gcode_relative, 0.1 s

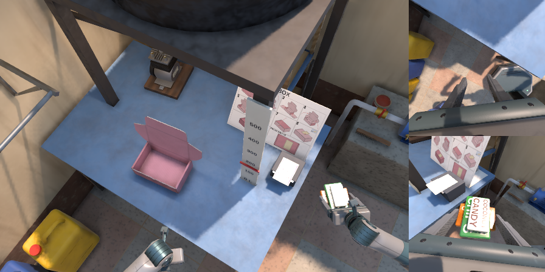R 586 -297 125, 68 -2 -73, -3 -100 0, 109. L 419 399 138, 0 0 -100, 0 -100 0, 60. Base. Camera 243 194 1548, 45 1 -89, -12 -99 -7

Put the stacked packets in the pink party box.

T1 G91 G1 X-0.2 Y0.5 Z0.3 A0.0 B0.0 C0.0 S104.6
T2 G91 G1 X-0.2 Y0.5 Z-0.1
M100 (base) -11.7 22.7 -0.7
